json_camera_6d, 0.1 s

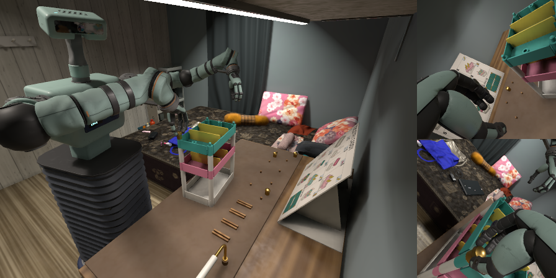R -102 -26 697, 2 90 44, 48 -40 78, 14, tips 13 25 104, 19 51 105, 3 51 105. L 123 -188 938, 5 93 36, -28 -33 90, 30, tips 13 -18 104, 18 -61 105, 3 -61 105. Base. Camera 1374, -2 -90 -44
{"right": {"position": [-0.102, -0.026, 0.697], "rotation": [-0.878, -0.198, 0.436, 0.479, -0.397, 0.783], "gripper": 0.014, "thumb": [0.013, 0.025, 0.104], "index": [0.019, 0.051, 0.105], "middle": [0.003, 0.051, 0.105]}, "left": {"position": [0.123, -0.188, 0.938], "rotation": [-0.959, 0.142, -0.247, -0.281, -0.335, 0.899], "gripper": 0.030, "thumb": [0.013, -0.018, 0.104], "index": [0.018, -0.061, 0.105], "middle": [0.003, -0.061, 0.105]}, "base": [0.000, 0.000, 0.000]}

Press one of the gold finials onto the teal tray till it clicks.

{"right": {"position": [-0.102, -0.027, 0.696], "rotation": [-0.878, -0.197, 0.436, 0.478, -0.396, 0.784], "gripper": 0.018, "thumb": [0.013, 0.023, 0.104], "index": [0.019, 0.053, 0.105], "middle": [0.003, 0.054, 0.105]}, "left": {"position": [0.123, -0.188, 0.938], "rotation": [-0.959, 0.143, -0.246, -0.281, -0.334, 0.899], "gripper": 0.030, "thumb": [0.013, -0.018, 0.104], "index": [0.018, -0.062, 0.105], "middle": [0.003, -0.060, 0.105]}, "base": [0.000, 0.000, 0.000]}
